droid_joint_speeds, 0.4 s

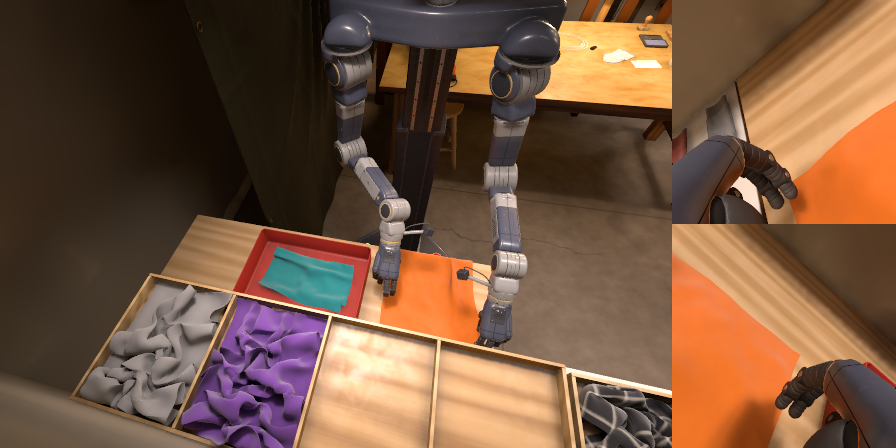R joints -52 2 14 87 -26 -58 43, 425 -10 58, 2 0 -100, 100 4 2, 60, tips 15 9 125, 24 84 125, 7 85 125, -10 40 66, -21 39 60. L joints 40 13 -37 75 11 -47 -5, 533 259 45, 2 0 -100, -100 -1 -2, 30, tips 15 -24 124, 23 -69 125, 6 -69 126, -10 -40 67, -22 -39 59. Torso joints 711. Base. Camera 925 16 1017, -57 -21 -80, -26 96 -7

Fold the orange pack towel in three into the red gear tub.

[0.01, 0.01, 0.00, -0.04, -0.01, 0.04, 0.01, 0.37, 0.000, 0.000, 0.000, 0.000, 0.000, 0.000, 0.000, 0.000, 0.000, 0.000, 0.000, 0.000, 0.000, 0.000, 0.000, 0.11, -0.43, 0.08, 0.49, -0.29, -0.15, 0.06, 0.38, 0.001, 0.038, 0.000, 0.000, -0.037, 0.000, 0.000, -0.037, 0.000, 0.000, 0.000, 0.000, 0.000, 0.000, 0.000, 0.000, 0.000, 0.000, 0.000]
